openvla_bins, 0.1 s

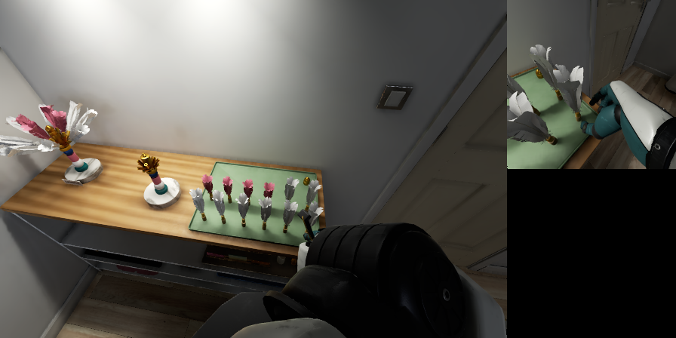R 205 217 714, -18 20 96, 95 -21 22, 23, tips 15 20 124, 15 74 125, 7 43 74, -10 40 66, -21 39 60. Base. Head -46 46. Camera 1551, 0 -70 -72

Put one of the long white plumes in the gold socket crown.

127 128 128 129 129 128 61 128 128 128 128 128 128 128 128 128 128 128 128 128 128 128 128 128 128 128 128
